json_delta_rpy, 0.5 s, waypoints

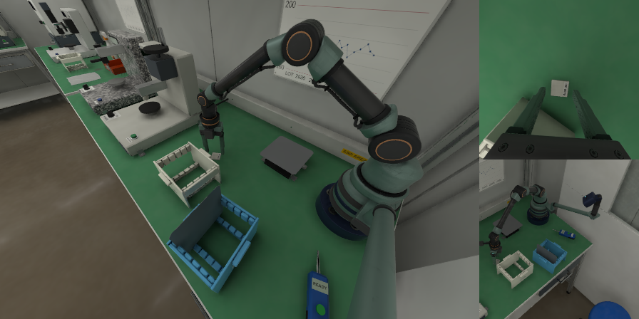R 481 182 855, 1 0 -100, -74 -67 -1, 55. Camera 41 409 1326, 52 -43 -74, -64 -77 0

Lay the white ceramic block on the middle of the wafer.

{"arm": {"position": {"x": -2.0, "y": -0.1, "z": -23.1}, "rotation": {"roll": 0.0, "pitch": 0.0, "yaw": 0.5}}}
